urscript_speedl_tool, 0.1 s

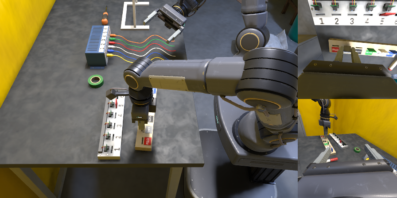R 35 539 817, -63 15 -76, -76 -31 57, 110. L -22 654 459, 0 100 1, 8 -1 100, 24. Camera 1517, 0 76 65, 100 0 0

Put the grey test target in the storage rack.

speedl(in_tool([0.000, 0.000, 0.000, 0.00, 0.00, 0.00]), a=5) # right
rq_move(0) # right
speedl(in_tool([-0.020, 0.002, 0.009, 0.00, 0.00, 0.00]), a=5) # left
rq_move(225) # left
